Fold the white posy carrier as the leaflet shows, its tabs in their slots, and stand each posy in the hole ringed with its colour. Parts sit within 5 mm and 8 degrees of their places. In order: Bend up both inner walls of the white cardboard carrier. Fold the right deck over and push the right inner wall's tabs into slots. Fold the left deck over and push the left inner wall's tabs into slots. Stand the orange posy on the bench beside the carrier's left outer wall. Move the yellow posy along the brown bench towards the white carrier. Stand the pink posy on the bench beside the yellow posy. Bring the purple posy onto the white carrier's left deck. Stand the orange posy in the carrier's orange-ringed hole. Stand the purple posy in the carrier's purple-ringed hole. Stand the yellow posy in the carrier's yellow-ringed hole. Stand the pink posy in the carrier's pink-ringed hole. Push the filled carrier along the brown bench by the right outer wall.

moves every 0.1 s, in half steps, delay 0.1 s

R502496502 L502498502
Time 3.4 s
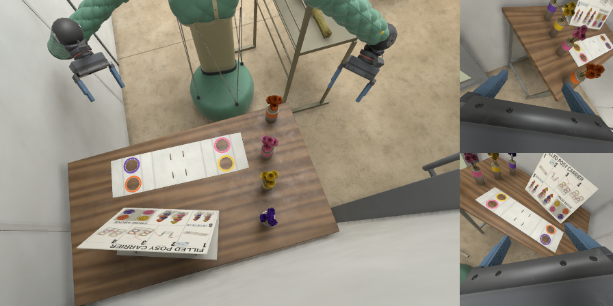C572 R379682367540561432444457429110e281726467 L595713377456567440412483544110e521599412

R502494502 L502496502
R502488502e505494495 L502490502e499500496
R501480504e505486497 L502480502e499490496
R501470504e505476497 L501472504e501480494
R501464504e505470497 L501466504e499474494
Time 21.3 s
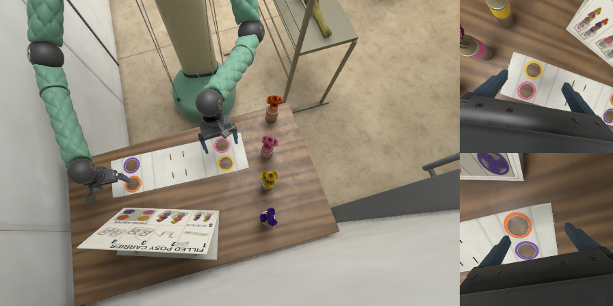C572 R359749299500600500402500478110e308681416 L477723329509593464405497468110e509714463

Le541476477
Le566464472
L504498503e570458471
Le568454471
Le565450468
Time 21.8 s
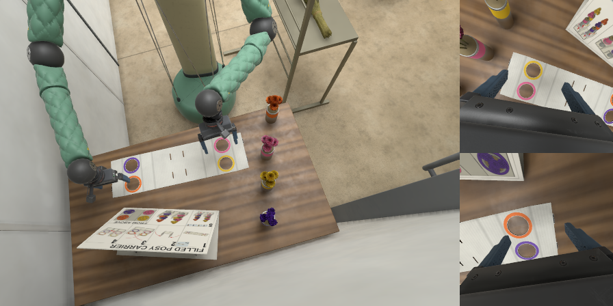C572 R359749299500600500402500478110e308681416 L476723329509593464405497468110e522708460

Le561448468
Le557448467
Le551446466
Le547444466
Le543442465
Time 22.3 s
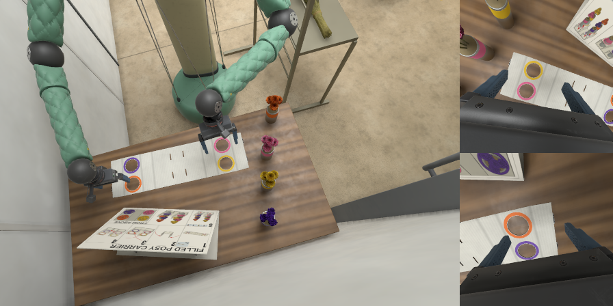C572 R359749299500600500402500478110e308681416 L476723329509593464405497468110e540695454

Le537442465
Le537438465
Le531442464
Le527440463
Le523438463
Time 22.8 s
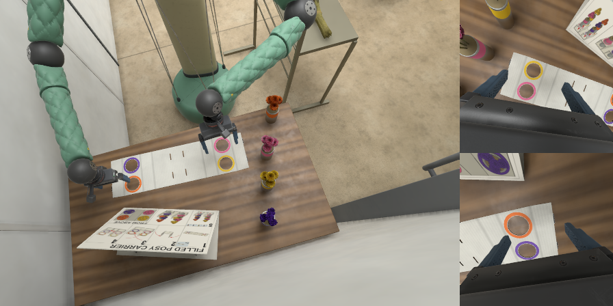C572 R360749299500600500402500478110e308681416 L477723329509593464405497468110e553678446

Le519440464
Le515442464
Le513440463
Le509440465
Le505440464
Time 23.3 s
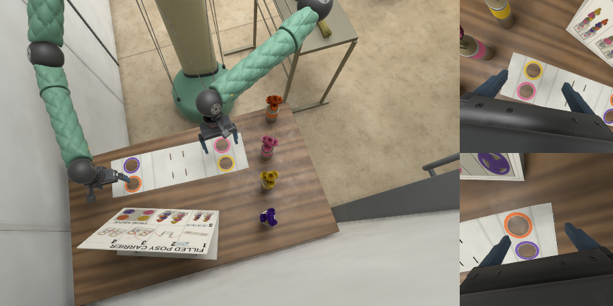C572 R360749299500600500402500478110e308681416 L477723329509593464405497468110e561661439

Le503440464
Le499442464
Le495440463
Le491440462
Le489444464
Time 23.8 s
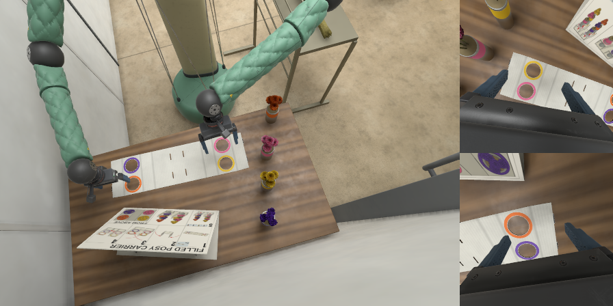C572 R360749299500600500402500478110e308681416 L477723329509593463405496468110e565643431

Le487442464
Le485438464
Le479444463
L499496504
Le486494486
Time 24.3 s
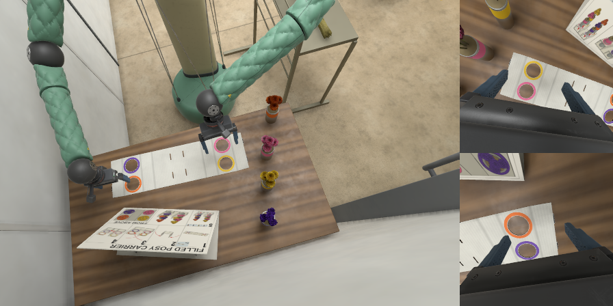C572 R360749299500600500402500478110e308681416 L477723329509593463405496468110e564625424

hold
hold
hold
L506506519506502501500
L513518536512504502500
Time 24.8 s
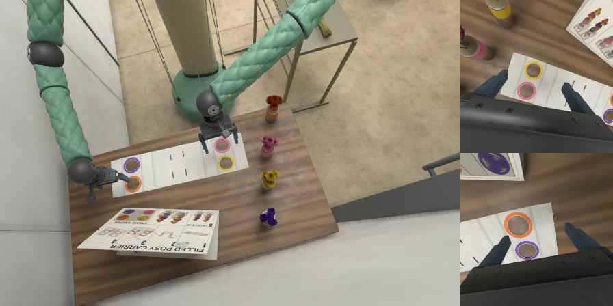C572 R360749299500600500402500478110e308680416 L477723329509593464405496468110e564624423

L525532556520506503500
L533542569526508503500
L535552567528508504500
L527560558526508505500
L517562541524508505500e486530496
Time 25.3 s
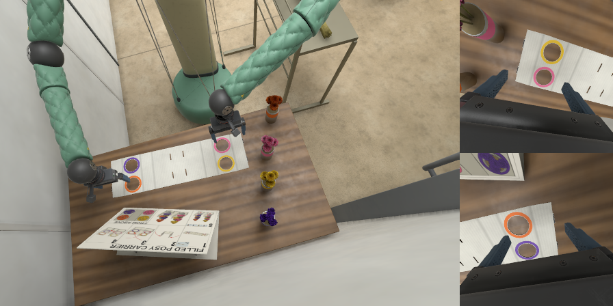C572 R360749299500600500402500478110e308680416 L484735345504599484403500474110e569626429

L509558525520506505500e474530484
L502546512516504502500
L499532506510504501500
L497516504506502501500
L497506506
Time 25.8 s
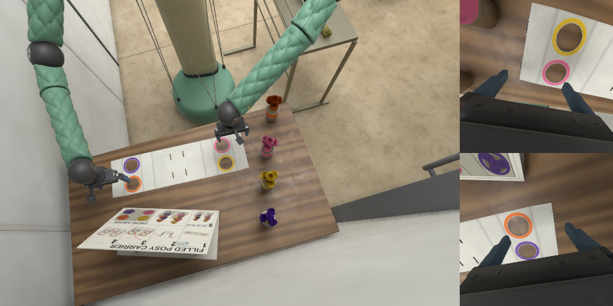C572 R360749299500600500402500478110e308680416 L486749349500600499402500479110e567632428

L499500504
L500498502500500500500
hold
hold
hold
hold
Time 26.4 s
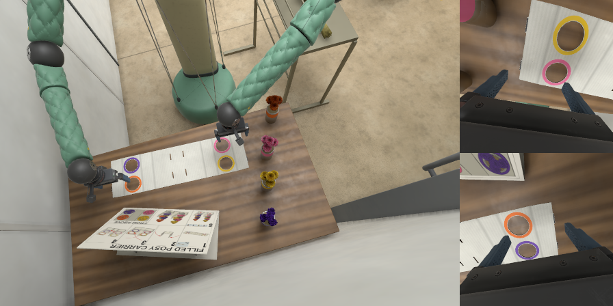C572 R360749299500600500402500478110e308680416 L486749350500600500402500479110e566633428

R498496502
R496496501
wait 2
R500498502
hold
R500510502 L500510502
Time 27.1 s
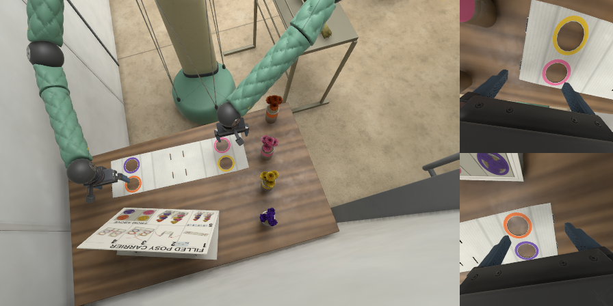C572 R359749299500600500402500478110e308680416 L486749350500600500402500479110e566633428

R500534502 L496536499
R500554502 L494554499
R502558502 L494556499
R502550502500502500500 L496550501e468534486
R501536504 L500536502e474524486
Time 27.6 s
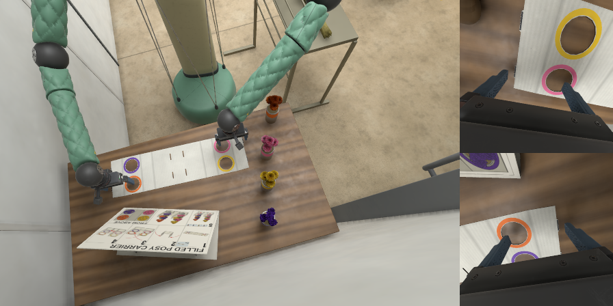C572 R360761299500600500402500479110e311682416 L485761349500600500402500479110e562639427

R501518504 L496518503
R505504505 L492506503
R509502505 L488506502
R511502506 L484506500
R510502503 L486506500
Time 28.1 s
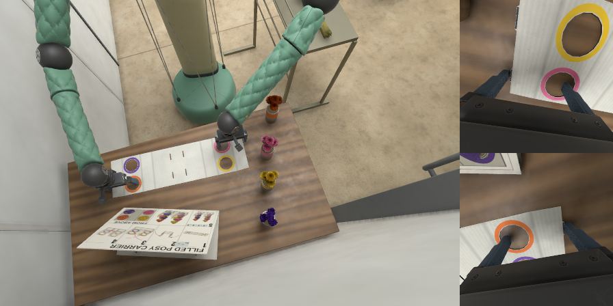C572 R361765300500600500402500479110e314684416 L484764349500600500402500479110e560641426

hold
hold
R506496503 L490498501
R506488503 L490490501
R508476503 L490480501
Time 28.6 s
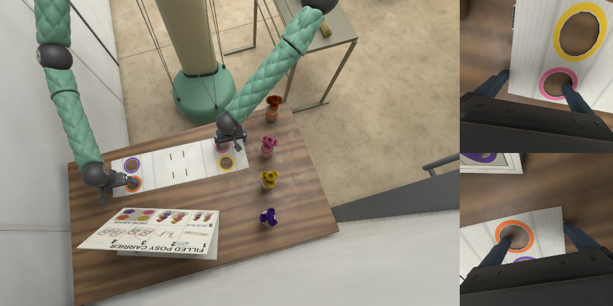C572 R361764300500600500402500479110e314684415 L484764349500600500402500479110e559641425

R509466505 L488468502
R513464508 L484462502
R517464510 L482462500
R523468509 L476466497
R529476508e532500488 L471472494
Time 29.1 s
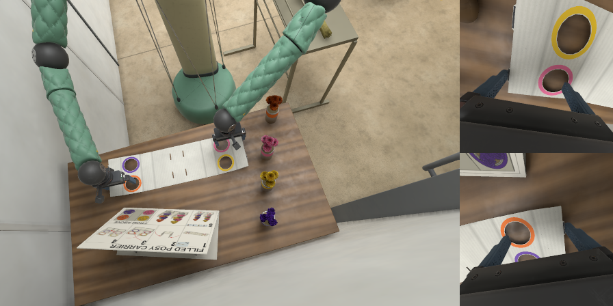C572 R362757300498600499402498479110e311682416 L483757349502600501402502478110e561638425

R533484508 L465480493
R535490509 L463486493499502506500
R527490508 L471488494
R523494507 L474492497
R500502502 L498500502e494506497
